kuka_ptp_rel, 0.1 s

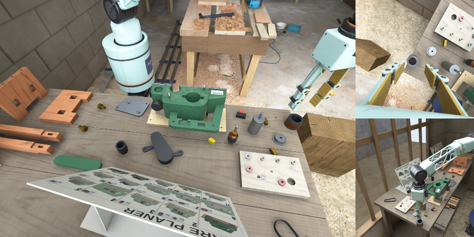R joints 31 55 55 0 70 -141, 901 -520 137, 0 0 -100, -94 -34 0, 73. Torso joints 54. Camera 535 -1018 582, -13 62 -77, 99 16 -4

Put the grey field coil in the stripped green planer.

PTP_REL {A1 -0.02, A2 0.08, A3 -0.10, A4 0.00, A5 0.03, A6 0.02}
SET_torso({t1 -6.9})
